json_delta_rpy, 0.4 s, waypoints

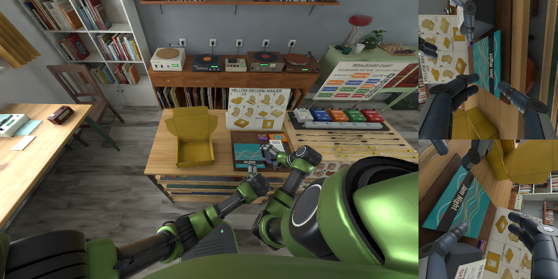R 454 -397 129, 72 48 -50, 42 28 87, 69, tips 0 -44 145, 12 43 147, -12 42 147. L 388 -297 87, 77 -33 -54, -50 21 -84, 32, tips 0 25 146, 12 -24 147, -12 -24 147. Base. Head -10 54. Camera 104 -11 834, 58 -10 -81, -17 -99 0

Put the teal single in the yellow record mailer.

{"right": {"position": {"x": -2.3, "y": -10.1, "z": -61.9}, "rotation": {"roll": -0.3, "pitch": -0.4, "yaw": 0.0}, "thumb": {"thumb_x": 0.0, "thumb_y": -0.3, "thumb_z": 0.0}, "index": {"index_x": 0.0, "index_y": 0.3, "index_z": 0.0}, "middle": {"middle_x": 0.0, "middle_y": 0.3, "middle_z": 0.0}}, "left": {"position": {"x": 29.5, "y": -16.5, "z": -41.7}, "rotation": {"roll": 0.2, "pitch": 0.0, "yaw": 0.0}, "thumb": {"thumb_x": 0.0, "thumb_y": -0.4, "thumb_z": -0.1}, "index": {"index_x": 0.0, "index_y": 0.8, "index_z": -0.2}, "middle": {"middle_x": 0.0, "middle_y": 0.7, "middle_z": -0.5}}, "base": {"forward": 0.0, "left": -0.3, "turn_left": 0.0}}
